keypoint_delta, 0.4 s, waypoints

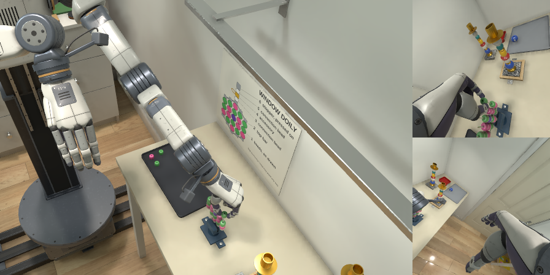R -216 601 523, 0 100 0, 47 0 -88, 96, tips 15 -12 123, 21 106 124, 4 106 125, -13 107 122, -28 104 102. L 103 921 555, 0 100 0, -96 0 28, 5, tips 15 -32 124, 16 -59 125, 7 -45 62, -10 -43 56, -22 -41 51. Camera 1095, 4 74 67, 100 -6 0

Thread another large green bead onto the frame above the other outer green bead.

L500519500505500498495500501t501490497i502511496m500500501r500500500l501501501
